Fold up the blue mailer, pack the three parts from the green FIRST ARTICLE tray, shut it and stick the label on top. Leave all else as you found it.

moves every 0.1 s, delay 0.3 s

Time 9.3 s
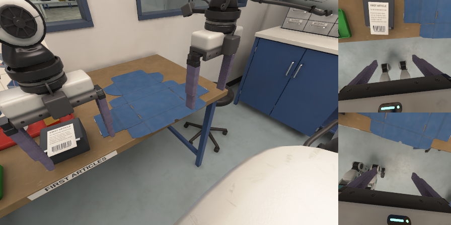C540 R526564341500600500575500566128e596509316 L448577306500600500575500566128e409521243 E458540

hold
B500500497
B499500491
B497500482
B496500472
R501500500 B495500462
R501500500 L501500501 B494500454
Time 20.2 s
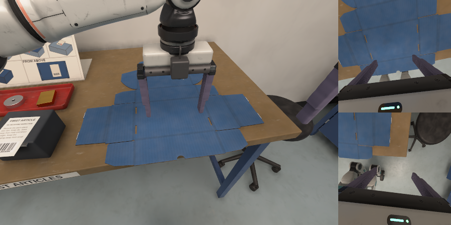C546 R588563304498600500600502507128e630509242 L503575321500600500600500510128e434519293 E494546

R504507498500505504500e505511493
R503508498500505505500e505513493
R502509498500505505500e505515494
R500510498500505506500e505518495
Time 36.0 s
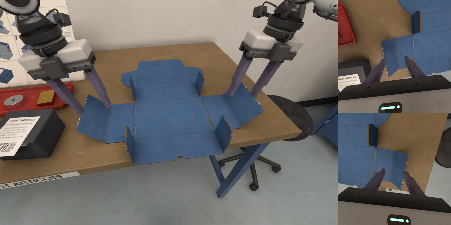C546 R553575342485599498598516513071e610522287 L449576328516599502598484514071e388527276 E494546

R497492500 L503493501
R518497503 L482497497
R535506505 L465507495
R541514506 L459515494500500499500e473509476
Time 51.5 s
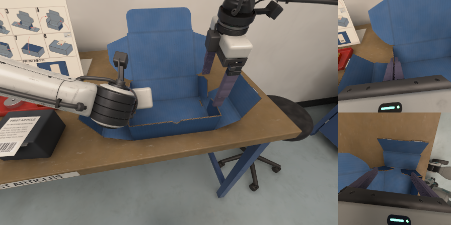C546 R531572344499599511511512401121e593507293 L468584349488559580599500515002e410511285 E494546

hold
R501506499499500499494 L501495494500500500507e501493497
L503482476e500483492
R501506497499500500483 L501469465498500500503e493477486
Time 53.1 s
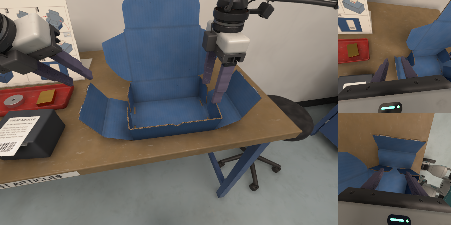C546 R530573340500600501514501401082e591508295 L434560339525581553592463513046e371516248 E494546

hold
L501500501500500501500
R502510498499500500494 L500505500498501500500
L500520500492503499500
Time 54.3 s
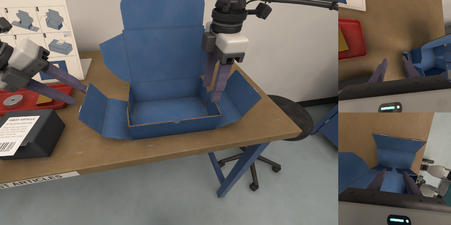C546 R530574340500600499515499401056e590509295 L434579339551581528582444512062e370527251 E494546

L532488506506495491500
L533489506509491494500
L529495506511488497500
L525500505512488498500
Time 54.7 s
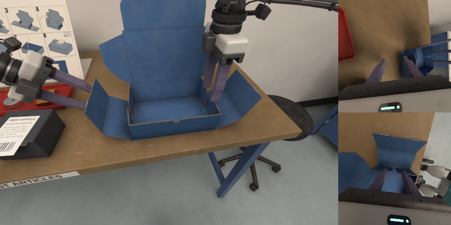C546 R530574340500600499515499401056e590509295 L445579341565568535569428511066e369530251 E494546

L521501503511489499495
L517500502509490501500
L515500501507492503500
R501506500499500500493 L515501501506492505500
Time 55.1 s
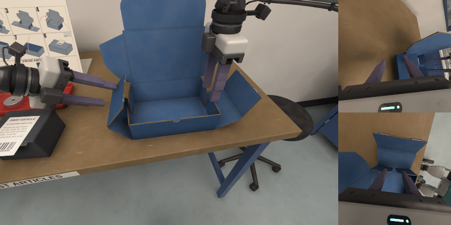C546 R530574340500600499516499401056e590509295 L454578343559559555565425511066e368529248 E494546

R501507500498500499500 L516500502507491507500
R501508500498500499485 L518496503509489509500e512511526
R501510500498500500500 L519493506509489511500
R501510500497500500500 L519494507508490513500
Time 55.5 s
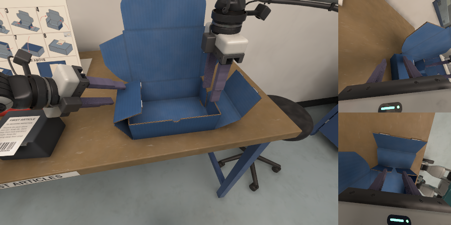C546 R530574340501600499516498401056e590509296 L462576343545554571569428510061e370528252 E494546

R501507500 L518498506507492514500
L516504504506494515497
L511507503503496516500
L506510502499498517500
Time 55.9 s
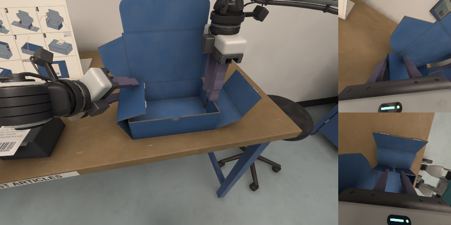C546 R530575340501600497516497401041e589509296 L470574345527551582578439512062e380529268 E494546

L502510502498499517494e527486519
L500510502497499517492
L500511502496500517500
L500512501496500517490
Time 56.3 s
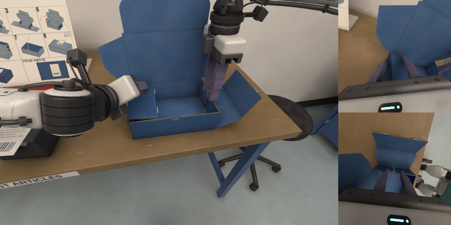C546 R530575340501600497516497401041e589509296 L473577346509554584592463514052e393525279 E494546

L498512501496500517500
L498513500496501516490e523493510
L492515500497500513472e513495506
L490516499497501508500
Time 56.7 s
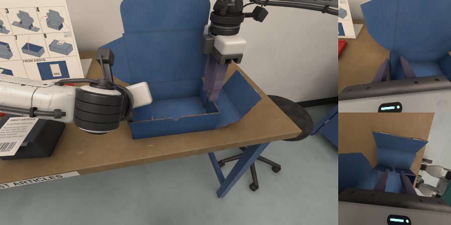C546 R530575340501600497515497401041e589509296 L472581346493558581598489516034e404521285 E494546

L493516500498501503500
L495516500498500501500
hold
hold
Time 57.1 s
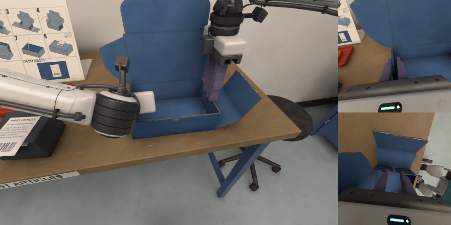C546 R530575340500600497516497401041e589510296 L470585345489557581599499514015e407520287 E494546

hold
hold
hold
hold
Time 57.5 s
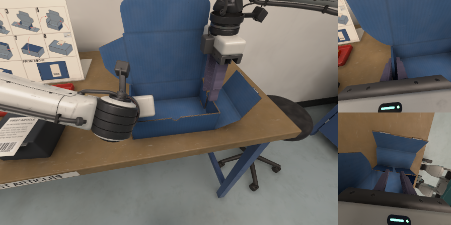C546 R530575340500600497516496401041e589509296 L470586345489558581599499514014e407521287 E494546

L496503501499499501486
hold
L497503501
hold
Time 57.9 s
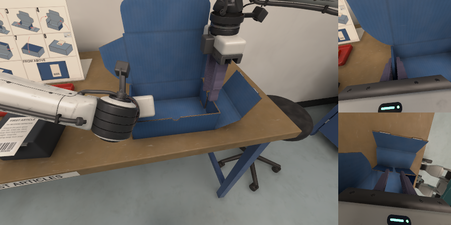C546 R530575340500600497516496401041e589509296 L470586345489558581599500514014e407521287 E494546

L497503501499499500500
hold
L498503501499498500497
R501498500 L498505502499499501500
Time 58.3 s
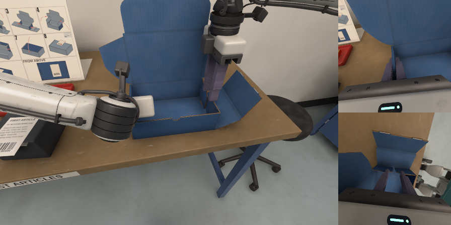C546 R530575340501600497516496401041e589509296 L469586345489558581599500514009e407521287 E494546

R501484500 L498508504499500502500
R509475500504492501500 L497512505499500504500
R522478499511479501500e530491480 L496517503498499506505
R530485503514472502500e540497475 L494521502498499508504
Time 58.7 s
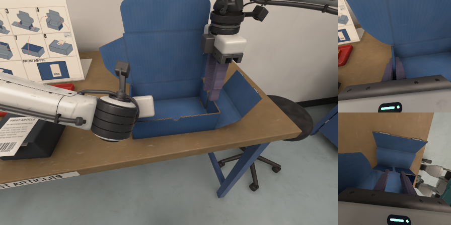C546 R531571340501600497517497402041e588508296 L470586346489558581599501513009e407521287 E494546

R529489508515470502503 L495517501499499507500
R528492514515470502500 L495517502501499505500
R527494519515470502500 L496517503502499503500
R526495522515470501500
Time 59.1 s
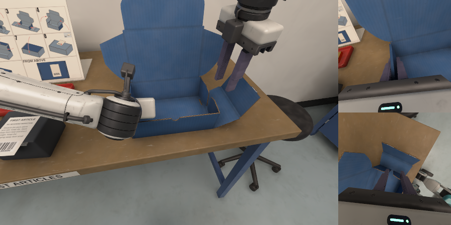C546 R543564342495598519556519419041e604508286 L468589346484560578599509513015e409521288 E494546

R525495523515470501500
R525495523515470502500 L497510504504499502500
R525495523515470502500 L498503504504499501500e505501502
R525495521515469501500e516515481 L499500504505499501500
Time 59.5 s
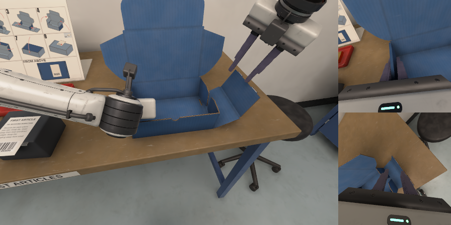C546 R555561351479591536584535459044e618516276 L468590345484562577599509513015e409521288 E494546

R525494520516470501503
R518495514512478501500
R508499506505490500500
L498502503
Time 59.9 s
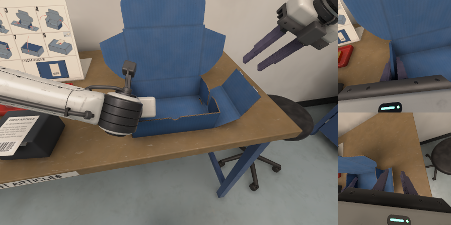C546 R565558358461582541591541503044e626523267 L469589345484561577599509513014e409520288 E494546

hold
hold
hold
hold
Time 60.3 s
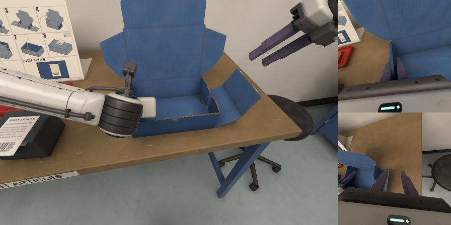C546 R567558360458581542590541513047e626525267 L469588345484561578599509513014e410520288 E494546

hold
R500501501
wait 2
R500504501
R500518501
R500533502500500501503
R499537502500501504500
R497534501499501507509
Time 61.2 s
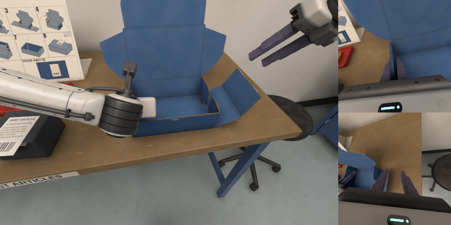C546 R567561360458581541590541513047e627526266 L469588345484561578599509513014e410520288 E494546

R494526500499501511500
R492519500499502514515
R492517499498503514500
R491514499498503514504
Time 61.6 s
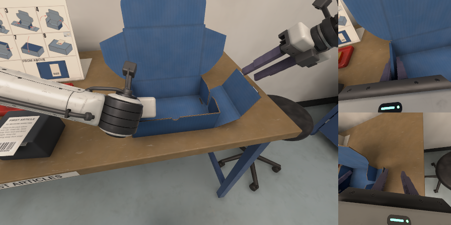C546 R566574360452577541587548512056e629531264 L469588345484561578599509513014e410520288 E494546

R486503498500503514500
R479492497501503514500
R471490496503502512500
R467493495504501510500e500501498
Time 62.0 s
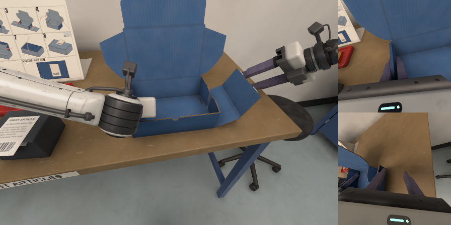C546 R560580360436564543573568507066e630536261 L468589345484561578599509513014e409520288 E494546

R466498495504501506500e498499502
R468502495503502502494e497498505
R473502495504504497500e497493505
R477499496505505494500e496489507
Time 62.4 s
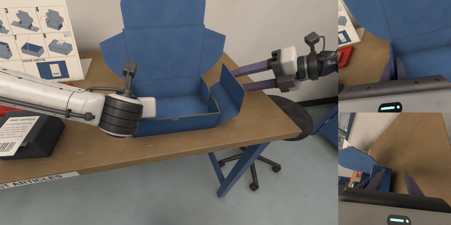C546 R549577358429552547563577509066e631537260 L468589346484561578599509513014e410520288 E494546

R478496496506505493500
R480496496507505492500
R482496497507506491500
R483495498507506491500
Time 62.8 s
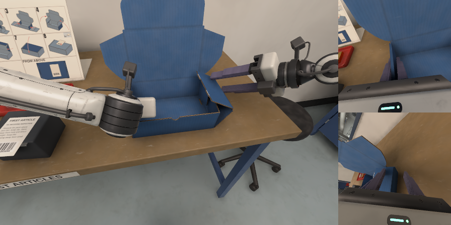C546 R537576357435551556566574510061e630533262 L468589346484561578599509514014e410520288 E494546

R484498498508506490500
R484503499510507489500
R487505499509505488500
R491507500506502485494e483492523
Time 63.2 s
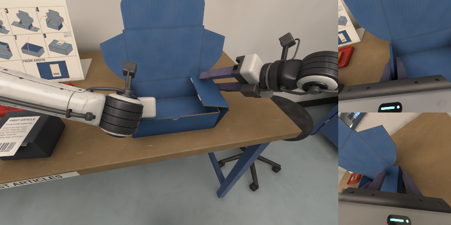C546 R528574355449552569578562511061e626531269 L468589346484561578599509514014e410520288 E494546

R496509501504501483500
R499509501503500483490
R500510501502500483500
R500510500502500483490
